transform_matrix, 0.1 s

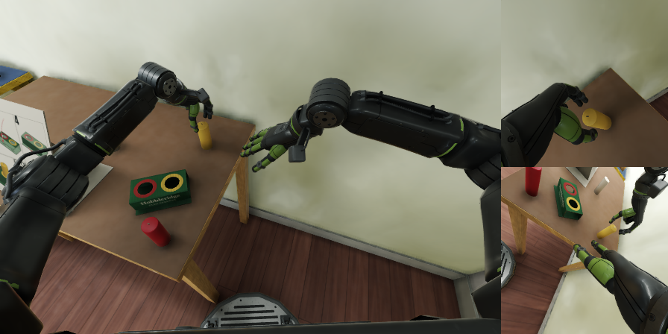R 444 -93 141, 0 -22 -98, 51 84 -19, 48, tips 69 88 87, 34 145 95, 6 155 100, -23 148 93, -49 123 83. L 651 137 117, 0 0 -100, -92 40 0, 57, tips 15 -11 125, 24 -82 125, 6 -82 125, -10 -41 66, -22 -39 60. Base. Camera 100 -3 574, 62 -2 -79, -3 -100 0
right matrix: -0.861 0.508 -0.003 0.444 0.496 0.841 -0.217 -0.093 -0.108 -0.188 -0.976 0.141; gripper: 0.048; thumb: 0.069 0.088 0.087; index: 0.034 0.145 0.095; middle: 0.006 0.155 0.100; ring: -0.023 0.148 0.093; little: -0.049 0.123 0.083
left matrix: -0.401 -0.916 -0.001 0.651 -0.916 0.401 0.002 0.137 -0.001 0.001 -1.000 0.117; gripper: 0.057; thumb: 0.015 -0.011 0.125; index: 0.024 -0.082 0.125; middle: 0.006 -0.082 0.125; ring: -0.010 -0.041 0.066; little: -0.022 -0.039 0.060
base: 0.000 0.000 0.000

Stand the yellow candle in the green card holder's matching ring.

right matrix: -0.862 0.508 -0.003 0.444 0.496 0.841 -0.217 -0.093 -0.107 -0.188 -0.976 0.141; index: 0.035 0.147 0.093; middle: 0.006 0.157 0.098; little: -0.050 0.123 0.081
left matrix: -0.400 -0.916 0.001 0.650 -0.916 0.400 0.002 0.137 -0.002 0.000 -1.000 0.094; gripper: 0.049; thumb: 0.015 -0.014 0.125; index: 0.024 -0.077 0.125; middle: 0.006 -0.078 0.125; little: -0.021 -0.039 0.060
base: 0.000 0.000 0.001
